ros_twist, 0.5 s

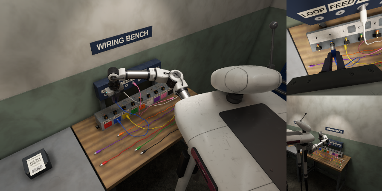R 681 398 1081, 12 4 -99, 37 -93 1, 13. Base. Camera -212 439 1872, 73 -19 -65, -26 -97 -1

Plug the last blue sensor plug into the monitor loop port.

twist: {linear: {x: 0.019, y: 0.033, z: -0.009}, angular: {x: 0.00, y: 0.01, z: 0.02}}
gripper: {position: 0.000}
cmd_vel: {linear: {x: 0.000, y: 0.000}, angular: {z: 0.000}}
